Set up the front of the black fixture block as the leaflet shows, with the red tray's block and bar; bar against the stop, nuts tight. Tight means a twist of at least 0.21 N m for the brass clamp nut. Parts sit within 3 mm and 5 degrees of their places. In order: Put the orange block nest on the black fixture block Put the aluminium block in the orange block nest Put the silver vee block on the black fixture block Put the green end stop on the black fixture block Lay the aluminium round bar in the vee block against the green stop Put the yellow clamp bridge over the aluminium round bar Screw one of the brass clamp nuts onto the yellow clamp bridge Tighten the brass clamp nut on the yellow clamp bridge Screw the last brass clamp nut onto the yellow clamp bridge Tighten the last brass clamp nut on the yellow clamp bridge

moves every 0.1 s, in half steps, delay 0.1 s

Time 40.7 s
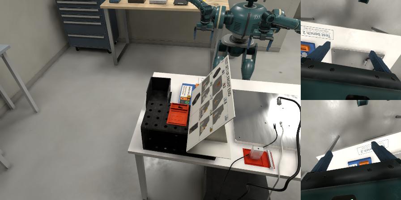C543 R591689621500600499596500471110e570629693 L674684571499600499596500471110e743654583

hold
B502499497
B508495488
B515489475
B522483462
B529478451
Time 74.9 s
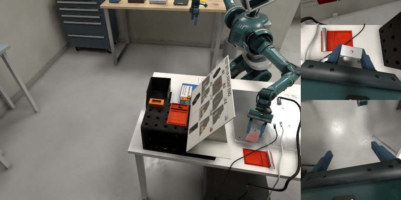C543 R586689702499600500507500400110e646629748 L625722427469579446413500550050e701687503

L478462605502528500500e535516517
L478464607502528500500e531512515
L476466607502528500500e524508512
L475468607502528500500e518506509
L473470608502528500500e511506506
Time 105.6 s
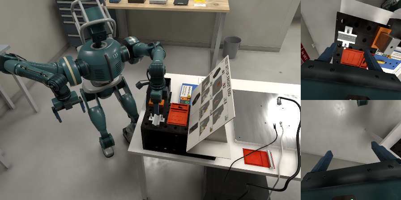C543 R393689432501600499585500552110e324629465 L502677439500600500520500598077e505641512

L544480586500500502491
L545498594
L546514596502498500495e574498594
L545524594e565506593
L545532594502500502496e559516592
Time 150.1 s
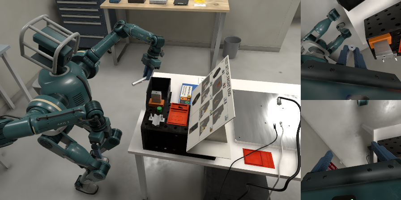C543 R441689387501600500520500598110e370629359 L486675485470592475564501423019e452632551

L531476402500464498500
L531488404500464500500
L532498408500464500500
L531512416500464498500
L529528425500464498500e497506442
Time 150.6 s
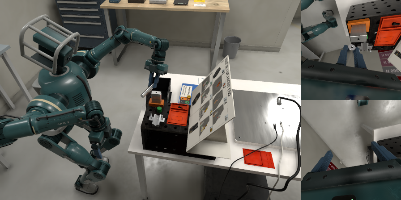C543 R441689386501600500520500598110e370629359 L496672457481592466588501452019e455632529

L524544435498464498500e501510457
L520558446498466498500e506514473
L516566463500472500500
L511564478500480500500
L505552491500490498500
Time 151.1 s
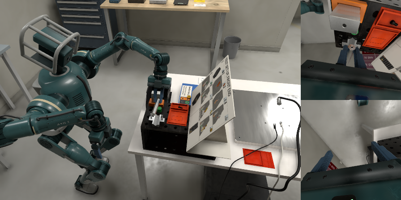C543 R441689386501600500520500598110e370629359 L501685445490592462597501477019e456636521

L502536498500496498500
L502518502
L500508502
hold
L500500500
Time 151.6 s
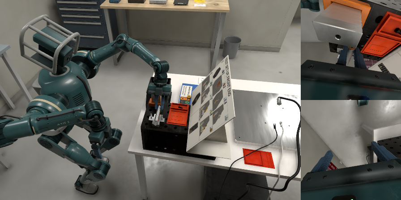C543 R441689386501600500520500598110e370629359 L501692444492592462598500480019e457637522

hold
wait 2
L498504498
L495506495500502500500
L495508495
L497510496
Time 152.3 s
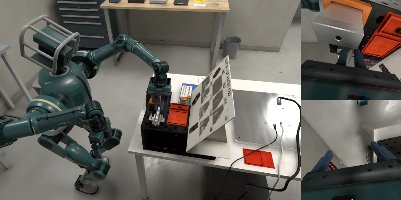C543 R441689386501600500520500598110e370629359 L500693443492592462598500479019e457638521

L498510500
L500510500
L500510500
L500510500
L500510500
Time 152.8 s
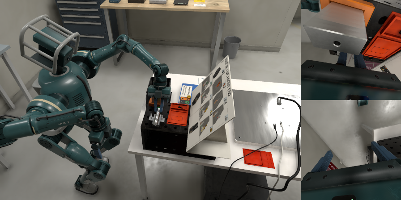C543 R441689386501600500520500598110e370629359 L500696443492592462598500479019e457639521

L500510500
L500510500
L500508502
L501506504
hold
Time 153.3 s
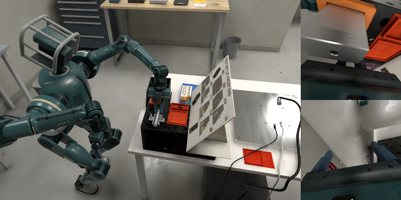C543 R440689386501600500520500598110e370629359 L500698443492592461598500479019e458639522

L501504506
L501504506
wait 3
L500504500
hold
L500504500504500499514
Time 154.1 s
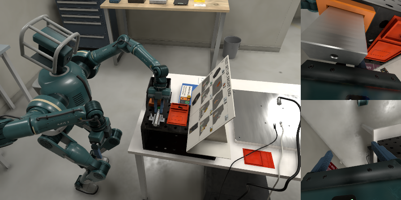C543 R440689387501600500520500598110e370629359 L500698444492592461598500479019e458639523

L500504500504500499511
hold
hold
hold
hold
L500484500
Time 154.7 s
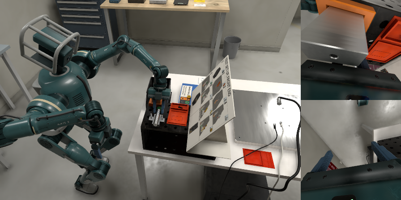C543 R441689386501600500520500598110e370629359 L500698443492592462598500479030e458639522

L500466500
L500446500
L499432504
L495420521502498500500
L490414538504494499500
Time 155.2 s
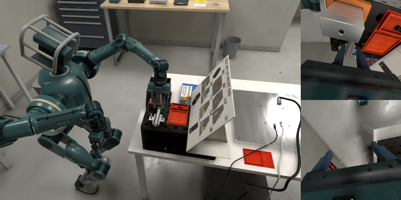C543 R441689386501600500520500598110e370629359 L500686444492592463598500479030e455634522

L481428562506490499500
L476450581508490501506
L473472597506490501500
L470492604506490501508
L470508606508492501500e471486600
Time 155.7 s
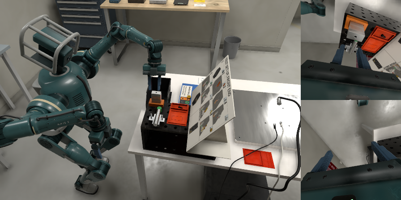C543 R441689387501600500520500598110e370629359 L493671468496595468599500489038e447623542

L470518604508492499500e473498597
L470524604506492501500e469506598
L468528602506492501500e475520597
L470530602508490501500e474530593
L471530598508490501505e475540587
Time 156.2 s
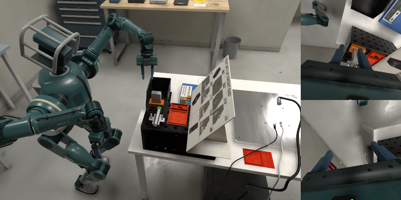C543 R440689386501600500520500598110e370629359 L485677493499596472600500496038e439626569

L475526585506492501500e475538573
L479522570506492501497e479536560
L484516553506492501500e489534544
L490510538506494501500e492524528
L495506521
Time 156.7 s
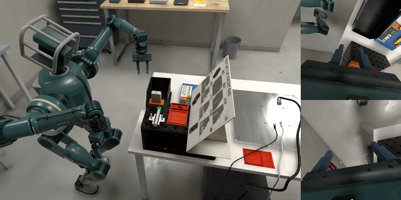C543 R441689387501600500520500598110e370629359 L479683512501597477600500504040e433636584

hold
hold
L500500500
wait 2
B501501497
B503506488
B507513473
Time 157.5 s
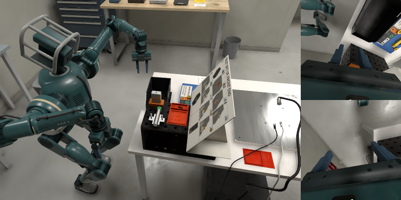C543 R440689386501600500522500598110e369629360 L480683513501598479600500503040e435636584

B510519459
B513524447
B516528437
B518531431
B519532428
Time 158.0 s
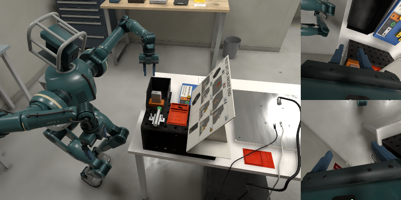C543 R430689384501600500541500591110e355629373 L495683500496598479598500483040e466636579

B519532427
B518531429
B517529435
B514525444
B511521454
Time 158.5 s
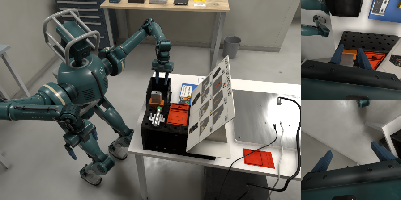C543 R417689384501600500563500578110e342629392 L509683480491598481591500459040e501636564

B508515466
B505508481
hold
hold
hold
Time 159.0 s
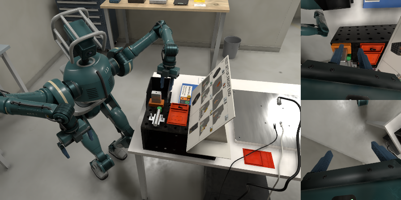C543 R414689384501600500568500573110e339629397 L512683474490598481588500452040e509636558

hold
hold
L508508511502498500500
L516518524504494497500
L526528536504492497500e508532527
